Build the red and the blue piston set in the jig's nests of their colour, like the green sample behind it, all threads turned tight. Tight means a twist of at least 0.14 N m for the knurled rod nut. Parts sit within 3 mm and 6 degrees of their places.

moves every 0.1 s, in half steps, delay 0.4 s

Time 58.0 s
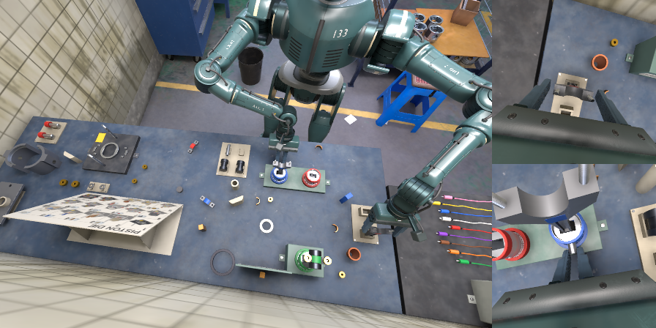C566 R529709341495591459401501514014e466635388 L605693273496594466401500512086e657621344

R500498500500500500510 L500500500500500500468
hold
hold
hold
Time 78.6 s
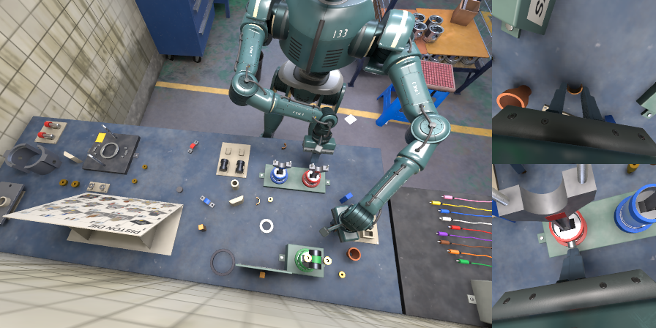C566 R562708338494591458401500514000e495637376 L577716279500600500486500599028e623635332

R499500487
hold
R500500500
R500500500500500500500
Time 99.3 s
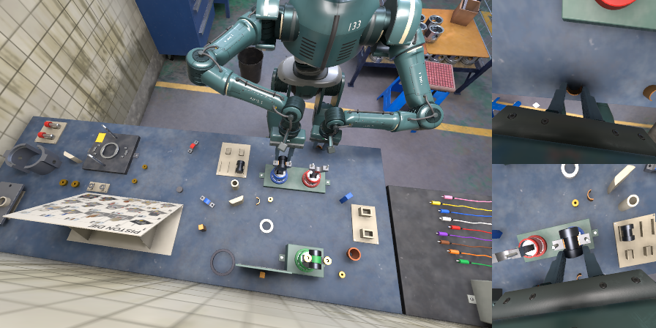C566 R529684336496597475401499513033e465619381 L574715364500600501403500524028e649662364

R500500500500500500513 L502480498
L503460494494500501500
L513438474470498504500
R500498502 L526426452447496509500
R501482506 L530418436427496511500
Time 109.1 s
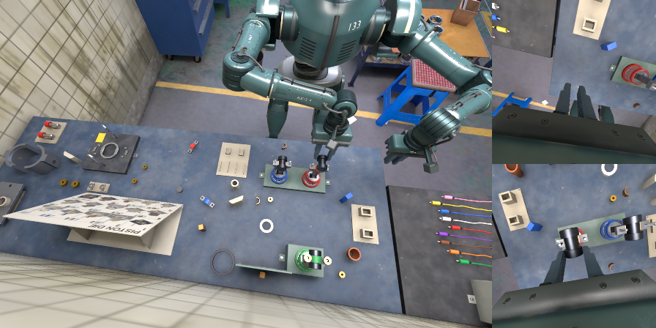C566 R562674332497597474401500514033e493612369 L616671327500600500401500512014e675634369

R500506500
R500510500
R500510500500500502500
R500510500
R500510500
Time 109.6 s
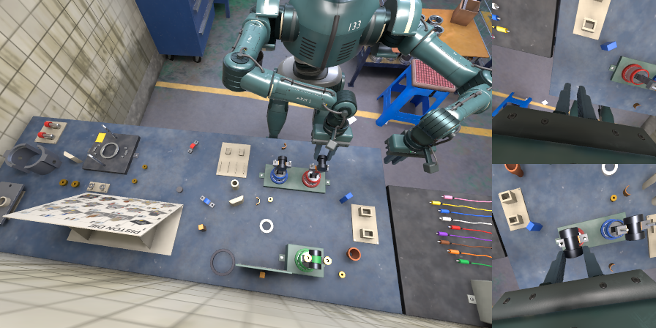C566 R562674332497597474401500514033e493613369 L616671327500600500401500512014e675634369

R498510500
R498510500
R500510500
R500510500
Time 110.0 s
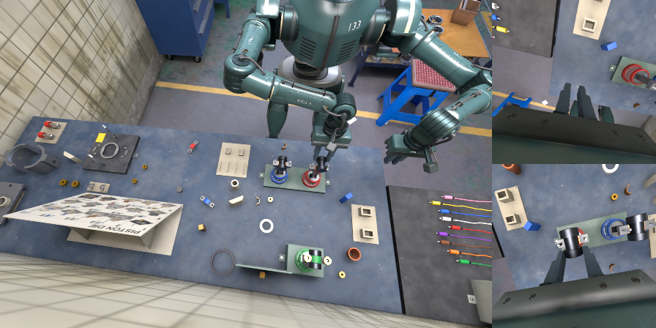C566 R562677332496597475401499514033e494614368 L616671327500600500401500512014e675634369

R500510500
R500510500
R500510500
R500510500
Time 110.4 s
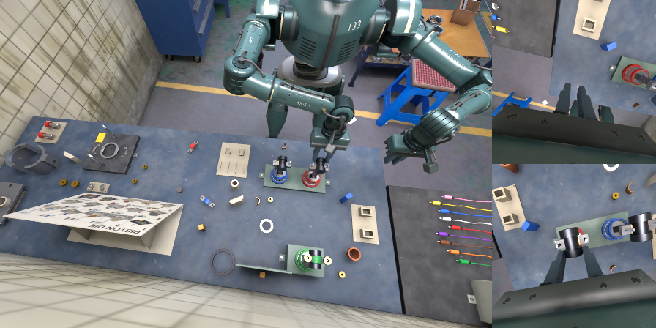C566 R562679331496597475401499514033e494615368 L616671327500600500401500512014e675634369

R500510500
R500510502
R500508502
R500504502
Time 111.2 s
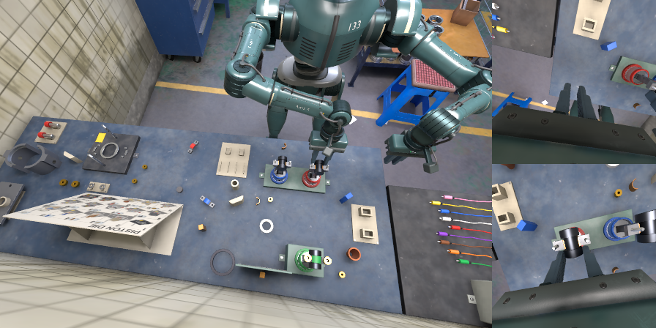C566 R561683331496597474401500514033e494618368 L616671327500600500401500512014e675634369

hold
hold
hold
R500500500500500500513
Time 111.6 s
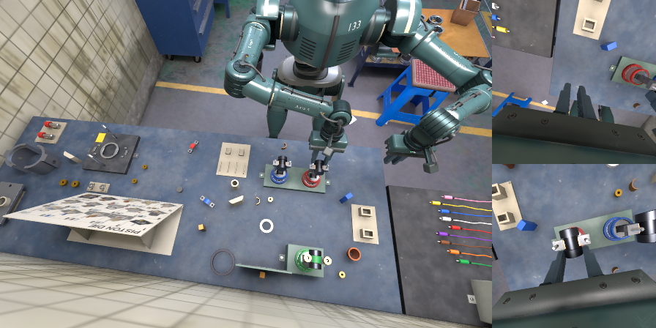C566 R561683332496597475401499514033e494618368 L616671327500600500401500512014e675634369

hold
hold
hold
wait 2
R500490502
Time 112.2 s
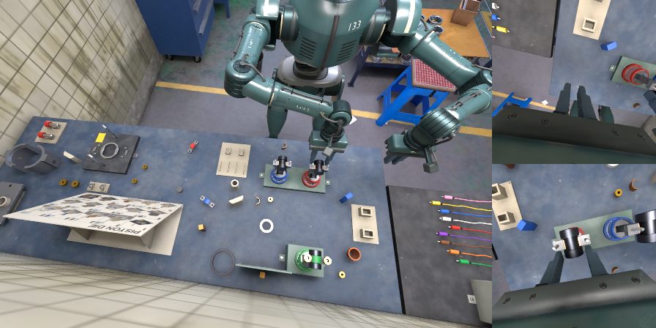C566 R561683332496597475401499514046e494618368 L616671327500600500401500512014e675634369

R501472506
R493454505500496500500
R475444493502490502500
R448446474507474507500 L492496503
R418464454512448513500 L477492511500498500500
R396482443516426514500 L451494524500488500531e482492484
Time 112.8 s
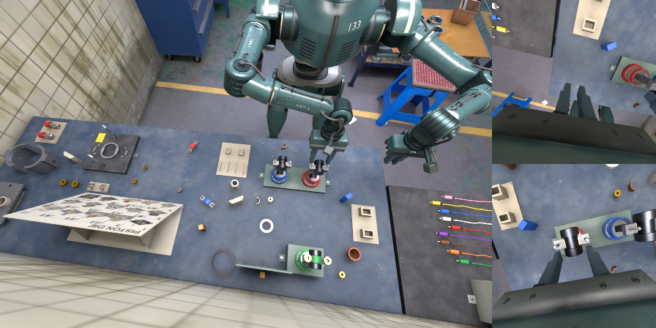C566 R562681332496597475401499514046e494617368 L616671327500600500401500512014e675634369

R385500436518416514500 L420508540500474500500e462500473
R387514436516412512500 L398524551500460500500e443510463
R389528437515410510500 L388536556500450500500e434502460
R394544441515408510500 L386540557498444500500e429498461
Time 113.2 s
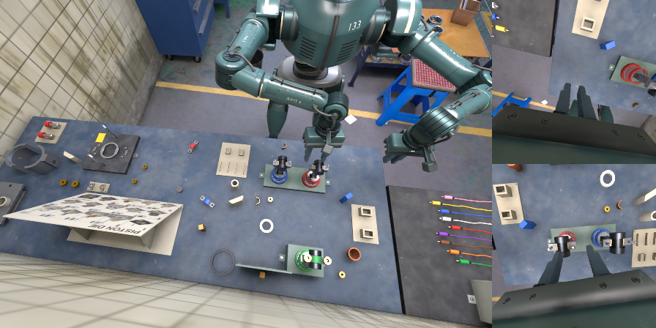C566 R552670327496597478400495493046e486613371 L614670328500600500401500512014e674634369

R402560444515408508500 L386542557498442500500
R415582452515412504500 L386546559500442500500
R437600466512420502500 L388548556500442502500
R461598479508436501500 L390548556498440502500
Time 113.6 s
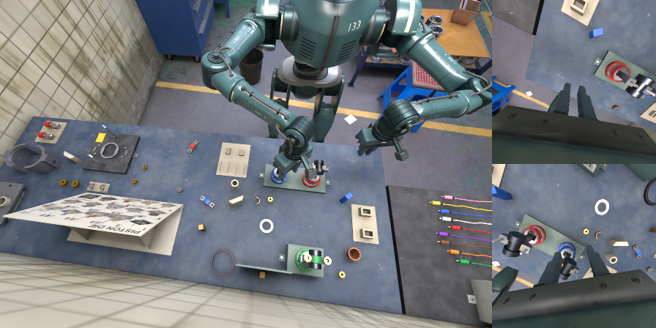C566 R525674312499599489429492430046e476618374 L591675339500600500402500481024e660634360

R483580490504462501500 L390550556498440500500
R498552496502482500500e515522494 L392550556500444500500e393530497
R500524500 L394552554500450502500
L409548548498462502500
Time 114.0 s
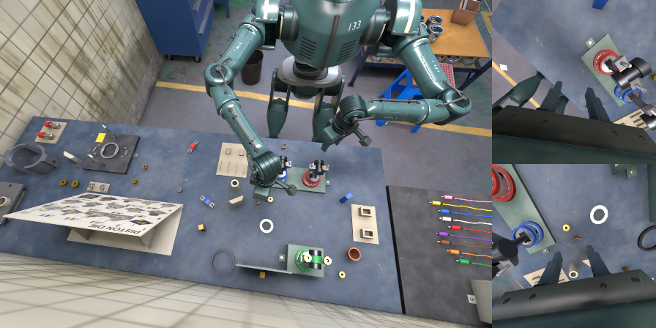C566 R510689304500600498476498403046e478627373 L570684350501600500415501447045e644639355

R502500500 L436542534498478500500
L462528519
L485514506500498502500
hold
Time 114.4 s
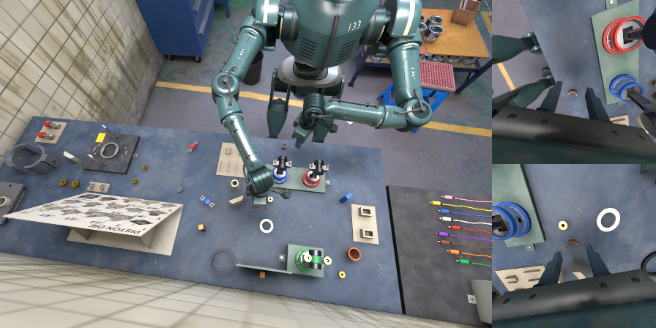C566 R507701303501600501494501400046e482633371 L547695361501600501443501418045e622646354

hold
hold
R501516504 L500516502
R503536508 L501536504500502500500
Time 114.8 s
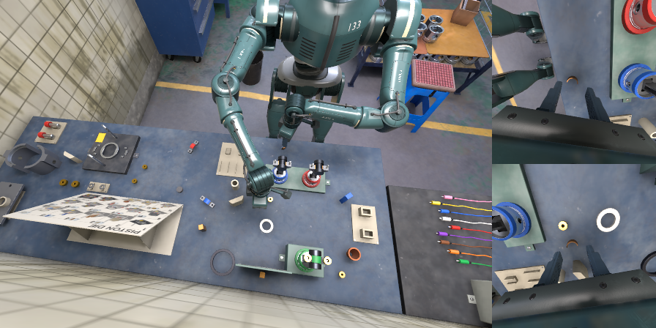C566 R507701303500600500494500400046e482633371 L538701366500600500452500412045e612650356

R503552508500502502500 L500550502500504500500
R503556506 L500554502
R502550504 L500550500
R500540502 L500540502
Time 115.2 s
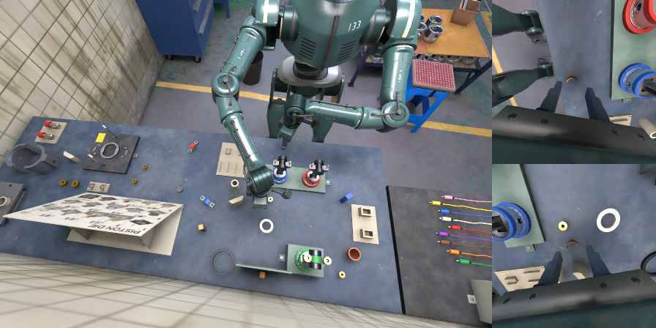C566 R508702303500600500494500400046e482633371 L538702366500600500452500412045e612651356

R500522500 L500522500
hold
R500500500
hold
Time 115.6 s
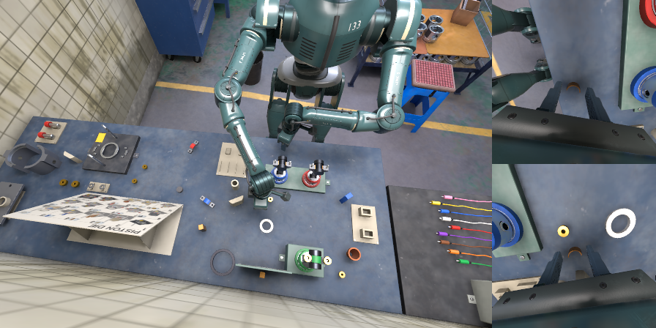C566 R508714304499600500493500400046e484640372 L538714367500600500450500413045e613657359

L500500500500502500480
R500500502498498498500
R498500502
hold
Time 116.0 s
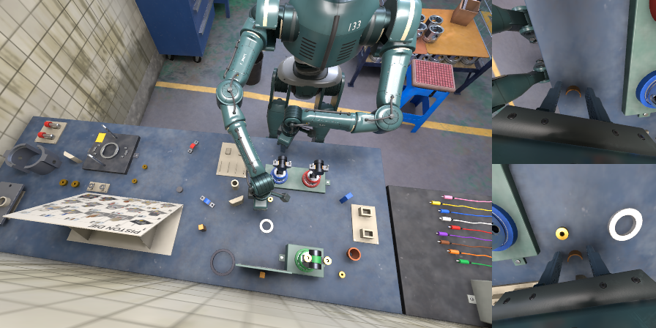C566 R508716304499600500493500400046e484641372 L538716367500600500450500413045e613658359

hold
R500500500500500500479
L500498500500500500497
hold
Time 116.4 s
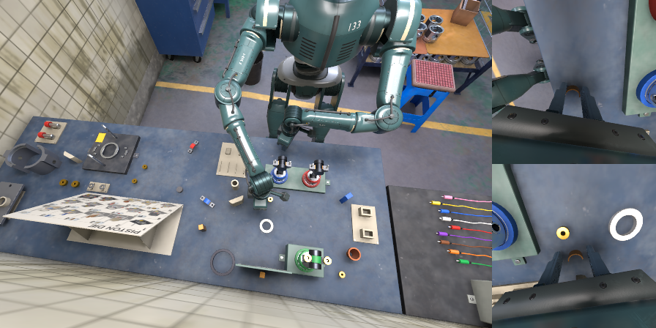C566 R508716304500600499494499400046e483641372 L538716367500600500450500414028e613658359

hold
hold
hold
hold
hold
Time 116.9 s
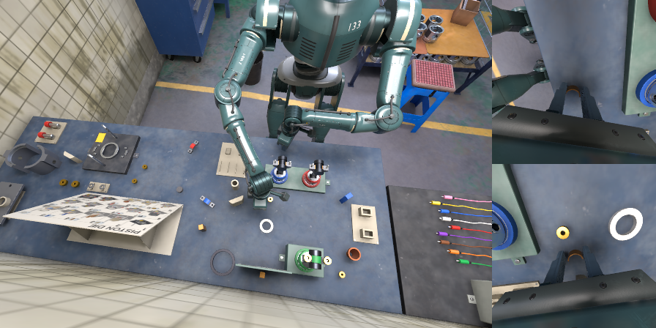C566 R508716304500600499494499400028e483641372 L538715367500600500450500414028e613657359

R502478498498502500500 L500478500e499484494
R503454494494506501500 L504454498500502500500e502472488
R504432487486514502500e472456505 L523426489500510500500e522460481
R508422483474526501500e461450513 L546410478500522500500e545450476
R514408480457544497500e445442525 L572408465500536500500
R522402481443558493500e440450532 L589418456500544500500
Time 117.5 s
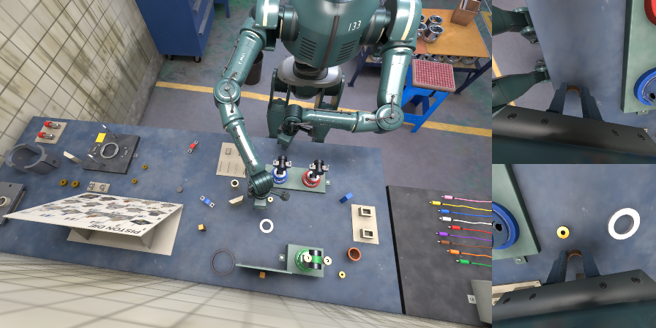C566 R508713304500600498493498400027e482640372 L538712367500600500449500414028e613656358

R531400490436564486500 L597430452502548500500
R541406503433562478500 L600440449502548498500
R549412520430558469500 L604446447502550498500
R557426539427556461500 L610452446500550498500
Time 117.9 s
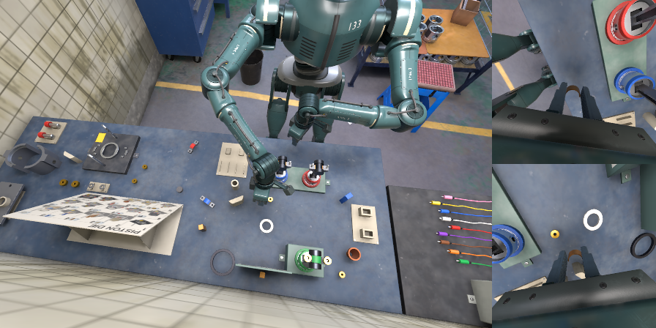C566 R510695301497597475469475408027e474630375 L549694361499600500434499425028e622646354

R560444559426550455500 L612456444500550500500
R557460571425544449500e500614512 L614458441502550500500
R551476584424536443500 L614464441502552498500
R538490592424530441500 L611468440500550498500
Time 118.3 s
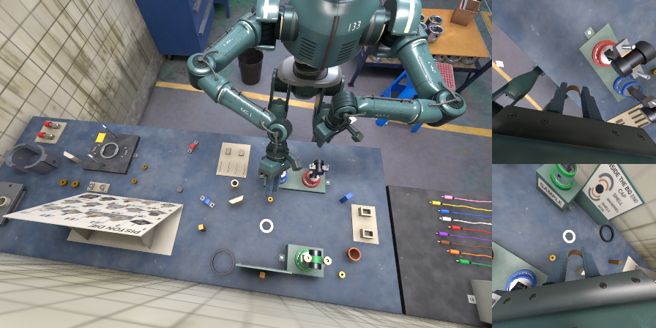C566 R519676303492575434430449451027e464624381 L571682351500600500412500453028e643638354

R526500593430518444500e519598524 L610474442500544498500
R513512589439510451500e512584531 L604480447502536500500
R492522564460506467500e498556532 L579494458502524500500
R480526535480502482500 L553506471500512498500
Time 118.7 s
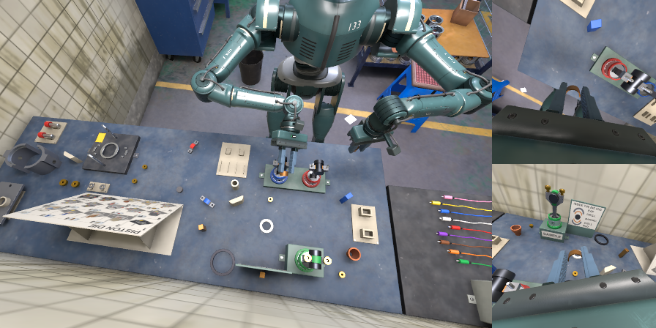C566 R530668318488534407406467500027e463642384 L595674338500600500401500488028e663633361

R481520510 L526508485
R492510503
R498502500
hold
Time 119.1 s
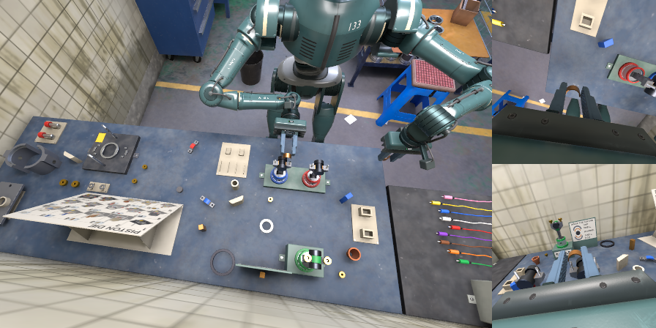C566 R530672334487501401401500513027e464660392 L615671328500600500401500511028e676631370

hold
hold
R499508492498500500500
R496514484
R496518484498500500500
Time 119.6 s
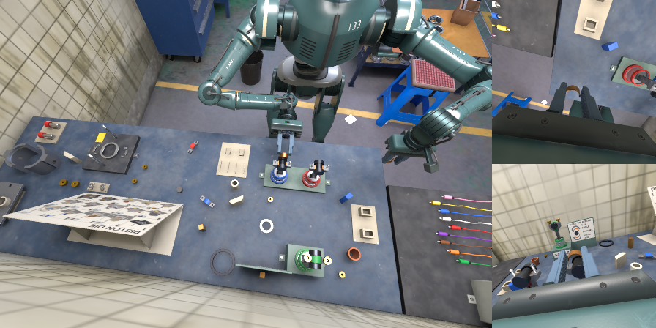C566 R529673335487501401401500513027e463660393 L616671327500600500401500511028e676631370

R494518487
R497518492
R499514496
R500508500
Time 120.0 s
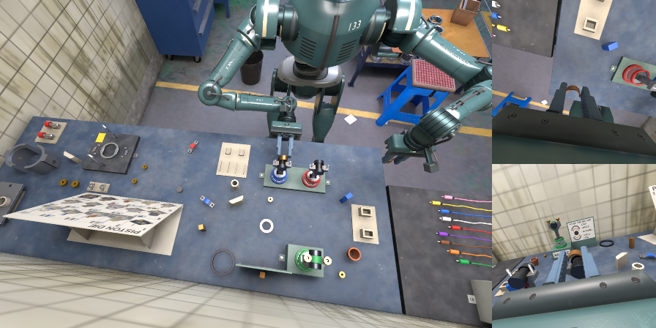C566 R528675333487500401401500513027e463660393 L616671327500600500401500511028e676631370

hold
hold
hold
R500500500500500500506
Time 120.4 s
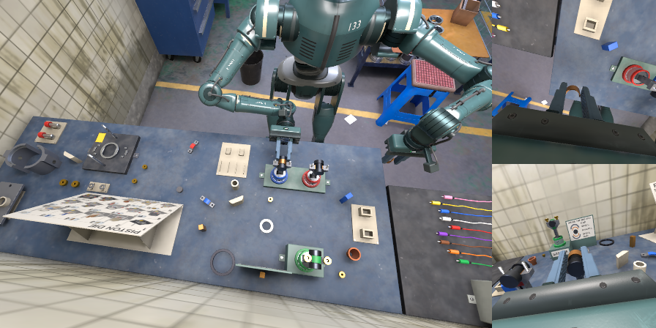C566 R528678331487499401401500513027e463661394 L616671327500600500401500511028e676631370

hold
hold
hold
L494494503498500500500
L482484504494500501500
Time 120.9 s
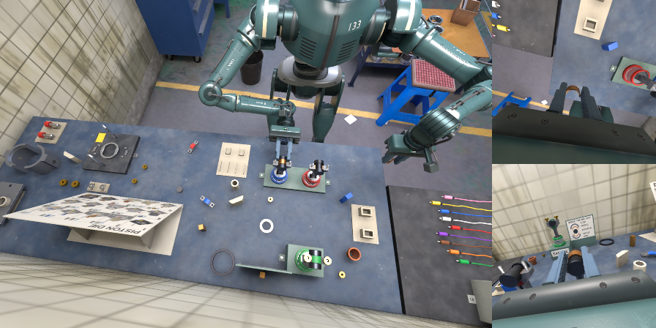C566 R528678331487499401401500513032e463662394 L616671327500600500401500511028e676631370

R501496508 L460482505478502503500
R503486522e498496498 L436490506452502506500
R501476526e496490497 L416500507431502509500
R500468514 L408504508419504510500
R491460495503500496540 L406504508417504511500e471522477
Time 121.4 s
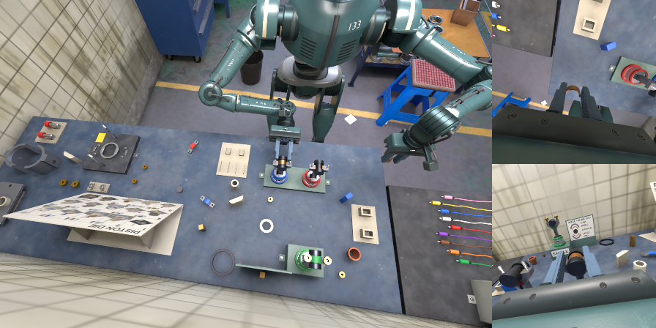C566 R528678331487499401401500513033e463662394 L615670328500600498401500511028e676630370

R480448482508500487540 L412504507421504512500e450524468
R464446474513502478540 L416502507423504512500e433538462
R436460474522504463540 L418502508425502510500e414552458
R414474475530506450532 L421500510425502510500
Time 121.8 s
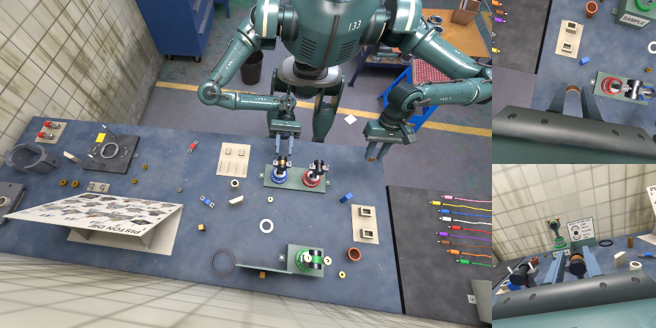C566 R528674335487499401401500513033e462660393 L599669329495589455401501512028e674632368

R393496481539512441500 L418502508425502510500
R382518489544518436500e430438598 L416504509427502509500
R375534500546526434500e442440600 L430508505444502507500e415560499
R372542508546532434500e457448594 L451510498470502504500e455552512
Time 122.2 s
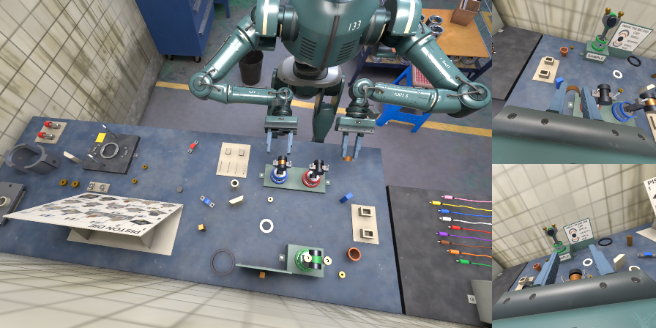C566 R521664331486511402402515515061e455652397 L581670331489551415401501514028e660640361

R375546520547538438500e470458584 L477508493488500502500e485534512
R379546531549544441500e480466569
R382546543550548445500e489474554
R386546553548552452500e492480545
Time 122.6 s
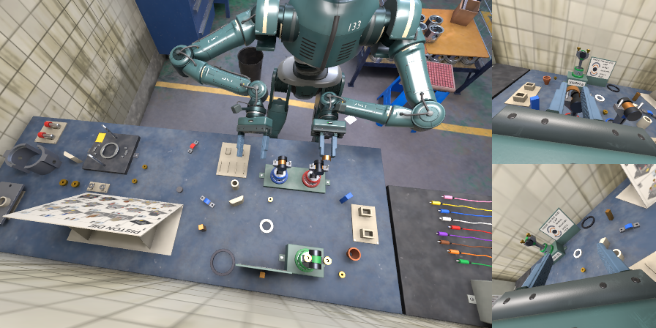C566 R493667329488550414425552541084e438637421 L563672332486503401401502514028e638656358

R389546566549556458500 L500500500
R394544574552560461500
R399548579553562469500
R406554584551564475500
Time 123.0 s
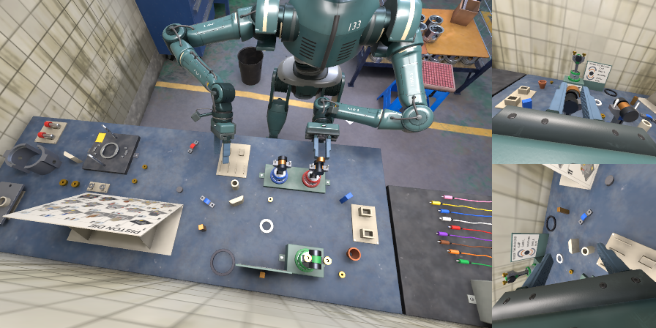C566 R470675334491577436463557574084e435632432 L561673331486500401401502514028e637657359

R422564582546556484500
R437572578537544489500
R465568559524528495500
R487556540512514500500
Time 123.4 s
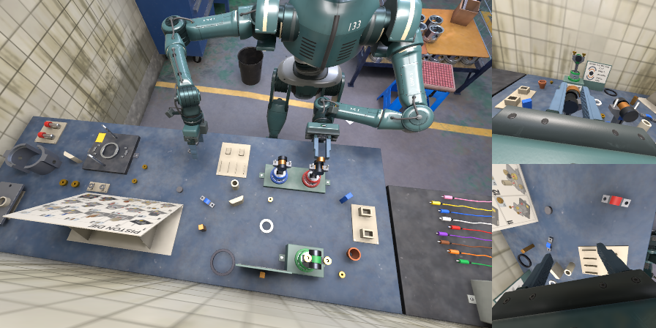C566 R445686351496597476519524595084e434630438 L561673331486500401401502514028e637657359

R500534518
hold
hold
hold
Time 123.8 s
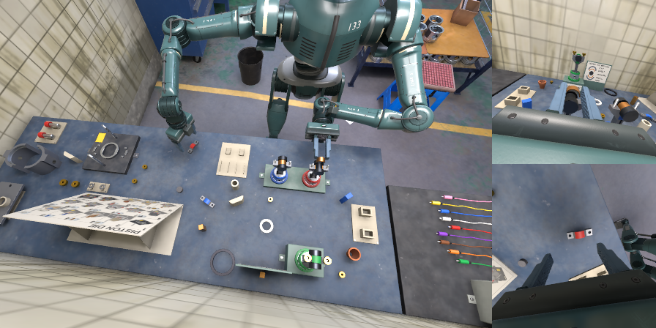C566 R434698364500600498546501589084e435631439 L561673331486500401401502514028e637657359

R501518504 L499506494
R501536506500502498500 L498512486500498500500e501516508
R499552508 L498516484500496498500e502524512
R499556504 L498516488e502522512
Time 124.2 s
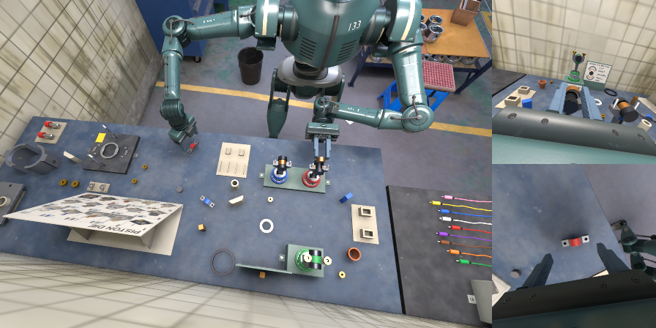C566 R434702367500600500548500588084e434631439 L561673331486500401401502514028e637657359

R500552502 L499516494500498500500
R502542500 L499514496
R502524500 L498508500
hold
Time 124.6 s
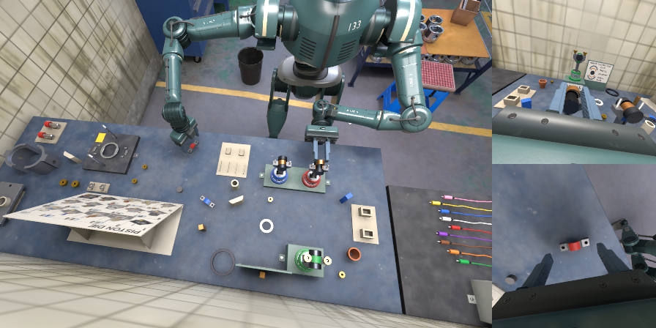C566 R434710368500600500549500587084e435633438 L561676329488500401401503512028e638661360

L500500500
hold
hold
R498498500
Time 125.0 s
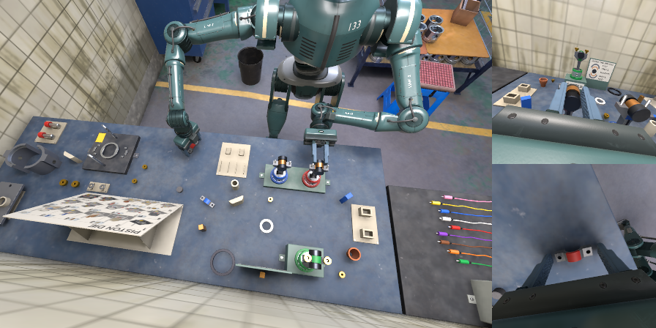C566 R434718368500600500548500587084e435635437 L561678328489500401401502511028e637662361

R496498501498500502475
hold
hold
R500500500
hold
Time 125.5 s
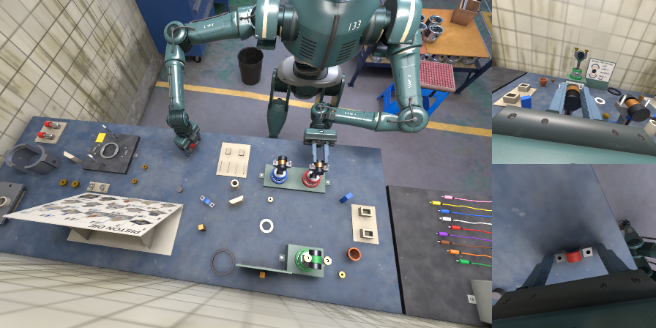C566 R434717368500600500548500587081e435635437 L561678328489500401401502511028e637662361

hold
R500500500500500500491
hold
hold
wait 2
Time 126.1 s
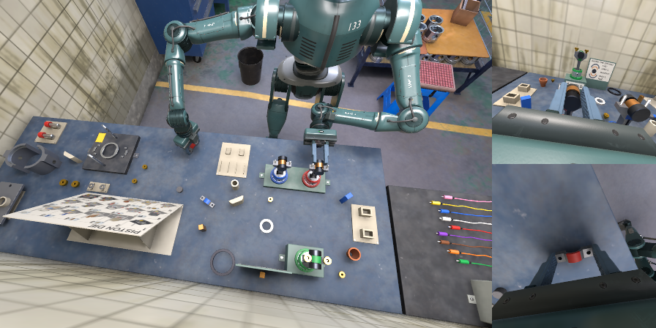C566 R434717368499600499548501587065e435635437 L561678328489500401401502511028e637662361

R500480500 L500500500500500500506
R504454498
R517424492500494500500
R535404488500484500500 L500500502
R558400479500470500500 L502492514e503510506
R579408472502458500500 L505484528
R595422468502450498500 L509474527502500500500
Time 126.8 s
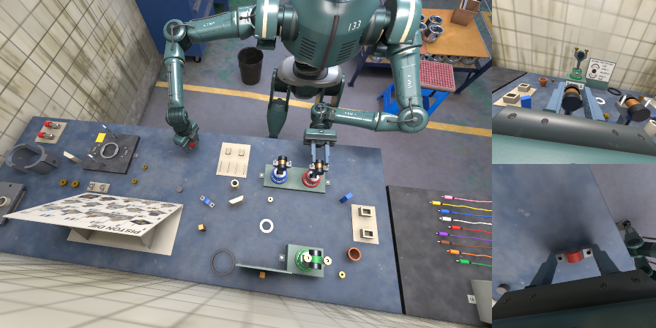C566 R434711367499600499548501588065e435632439 L561678328489500401401502511034e637662361

R602432465500446498500e505498445 L518470518508500499500
R608440464500446500500e511502430 L541472503532500496500
R612446462500446500500e516508421 L565478492554498493500
R608458464502450500500e522508417 L579488486568498493500
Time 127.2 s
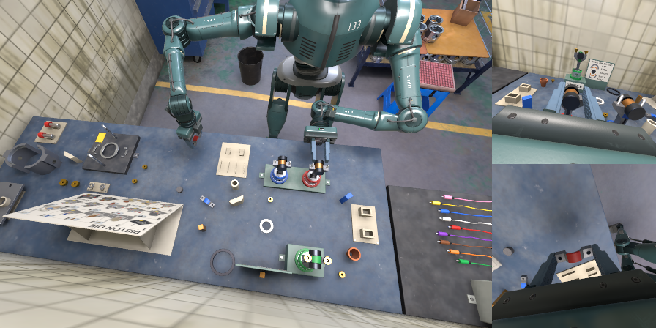C566 R445693364499600499530501595065e435631437 L561676331488500401401502512034e638663362

R601464467500454500500 L579500486572498493500
R599468467500454498500 L581506488576498492500e585454519
R601470467500454498500 L583508489578498492500e577448522
R604472465500452500500 L586508491580498492500
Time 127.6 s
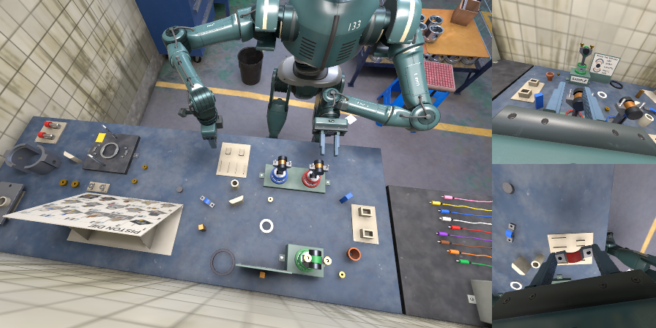C566 R468680356500600499491501600065e437632424 L570670333489521403401503512034e647659362

R612474462500450500500 L590508493586498491500
R618474459500448500500 L594506494588500491500
R622476460500446498500e576476412 L592504494586500491500e523458505
R622480460500444498500e581464419 L584500495572500493500e518450502
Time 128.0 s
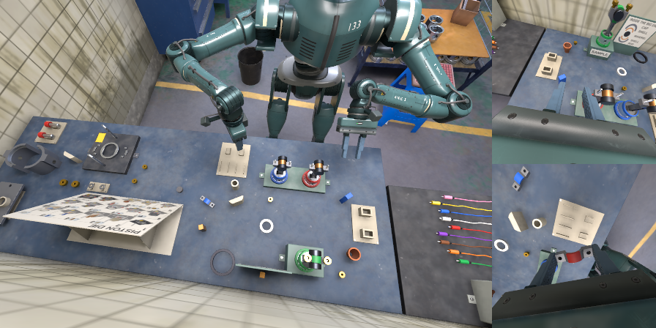C566 R492672349500600500454500589065e446632402 L589671330493573432401501512034e668647367

R620484461500446500500e587472424 L566496494544498496500e512462502
R620488461500446500500e598486431 L546498494520498497500e513476506
R622494460500448500500e605492438 L522502497
R620504461500452498500e606496448 L506502499
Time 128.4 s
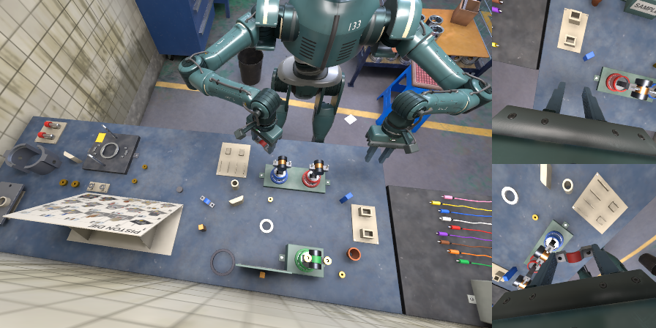C566 R514668341500600500427500568065e458631387 L606672328498598479401500512034e673641369

R614516463498462498500e606500458
R597526468498474498500e591504472
R564536478
R529536488500496500500
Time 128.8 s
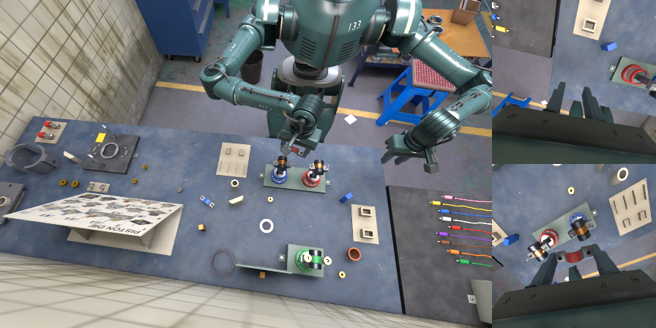C566 R543666332500600501405499530065e484626370 L616671327499600500401499512034e675635370

R508522497
hold
hold
hold
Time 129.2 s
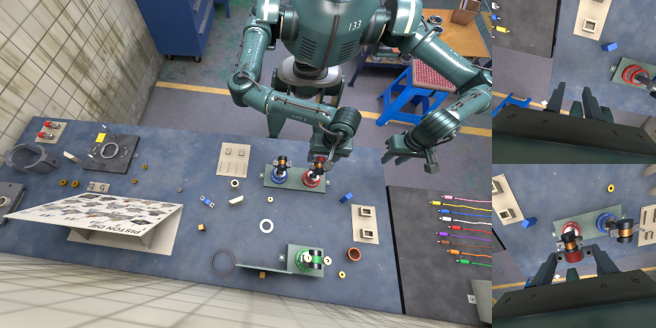C566 R560670327500600500401500514065e497627366 L616671327500600499401500512034e675635370

hold
hold
R500504500
R500508500500498498500
R500512500
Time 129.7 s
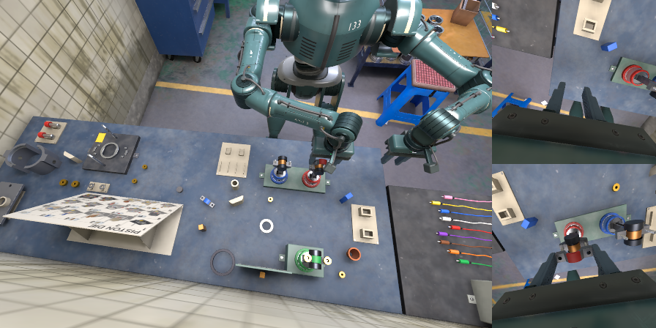C566 R561673326500600500401500514065e499628366 L616671327500600499401500512034e675635370

R500510500
R500512502498498500500
R500512502
R500512500
R500510500
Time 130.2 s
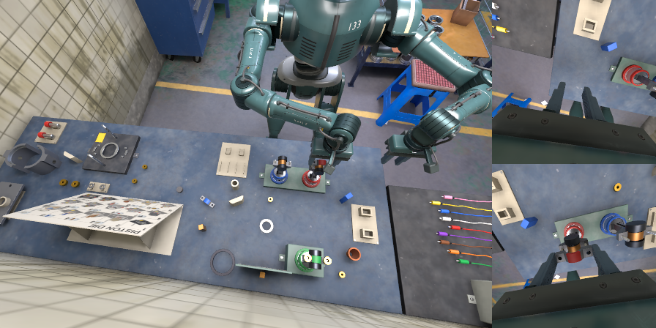C566 R560675326501600500401501513065e498629366 L616671327500600499401500512034e675635370

R500510500
R500510500
R500512500
R500512500
